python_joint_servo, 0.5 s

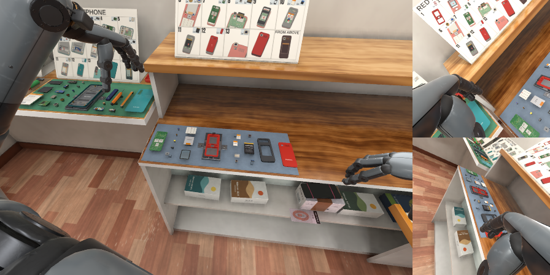R joints 10 63 10 133 95 -87 -18, 440 -240 144, 0 -1 -100, 43 90 -1, 96, tips 17 -13 122, 29 106 123, 6 107 125, -18 107 121. L joints 5 74 35 128 79 -100 29, 450 403 284, 0 0 -100, -100 0 0, 96, tips 17 13 122, 29 -106 123, 6 -107 125, -18 -107 121. Torso joints 531. Base. Camera 123 30 506, 65 27 -71, 39 -92 0
right.servo_j([0.167, 1.097, 0.172, 2.328, 1.650, -1.524, -0.307])
right.gripper.move(0.096)
right.move_thumb(0.017, -0.013, 0.122)
right.move_index(0.029, 0.106, 0.123)
right.move_middle(0.006, 0.107, 0.125)
right.move_ring(-0.018, 0.107, 0.121)
left.servo_j([0.093, 1.283, 0.604, 2.229, 1.378, -1.748, 0.504])
left.gripper.move(0.096)
left.move_thumb(0.017, 0.013, 0.122)
left.move_index(0.029, -0.106, 0.123)
left.move_middle(0.006, -0.107, 0.125)
left.move_ring(-0.018, -0.107, 0.121)
torso.move(0.531)
base.move(0.000, 0.000, 0.000)

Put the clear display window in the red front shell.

right.servo_j([0.163, 1.098, 0.181, 2.332, 1.654, -1.527, -0.306])
right.move_index(0.029, 0.106, 0.124)
left.servo_j([0.090, 1.278, 0.616, 2.236, 1.382, -1.756, 0.505])
base.move(0.044, 0.003, 0.132)
